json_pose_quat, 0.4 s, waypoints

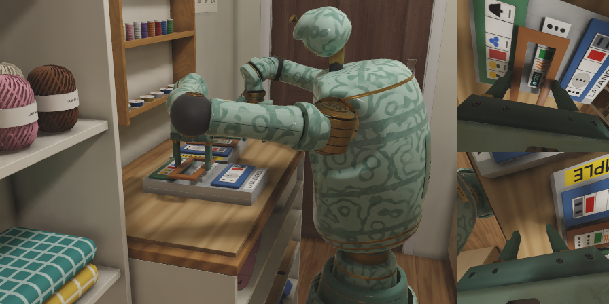R 374 -117 107, -1 0 -100, 100 2 -1, 53. L 483 135 91, -1 1 -100, -100 -2 0, 79. Base. Camera 4 1291 532, 29 -90 -31, -95 -31 0
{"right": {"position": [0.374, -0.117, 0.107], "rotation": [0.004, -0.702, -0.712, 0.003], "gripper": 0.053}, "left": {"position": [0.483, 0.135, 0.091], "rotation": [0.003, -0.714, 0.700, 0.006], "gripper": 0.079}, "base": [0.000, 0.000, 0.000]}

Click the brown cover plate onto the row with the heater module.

{"left": {"position": [0.468, 0.095, 0.086], "rotation": [0.002, -0.710, 0.705, 0.002], "gripper": 0.069}}
